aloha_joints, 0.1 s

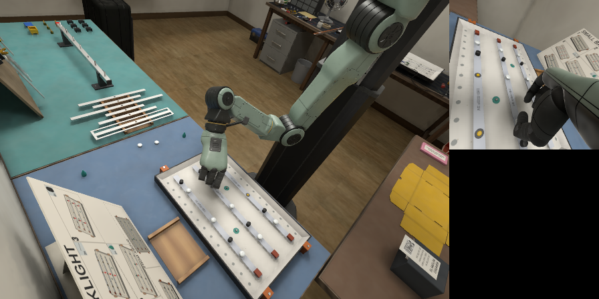R joints 33 7 113 39 -105 -61, 498 -117 851, 3 2 -100, 72 69 4, 11, tips 22 35 128, 23 78 131, 8 52 90, -13 48 79. Torso joints 622. Base. Camera 917 105 1469, -63 -32 -70, -63 74 23
[0.581, 0.125, 1.972, 0.689, -1.839, -1.065, 0.10, 0.022, 0.035, 0.128, 0.023, 0.078, 0.131, 0.008, 0.052, 0.090, -0.013, 0.048, 0.079, 0.622, 0.000, 0.000, 0.000]

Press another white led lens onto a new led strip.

[0.661, 0.213, 1.861, 0.692, -1.856, -1.132, 0.10, 0.022, 0.034, 0.129, 0.023, 0.078, 0.131, 0.008, 0.052, 0.089, -0.013, 0.049, 0.079, 0.623, 0.000, 0.000, 0.000]
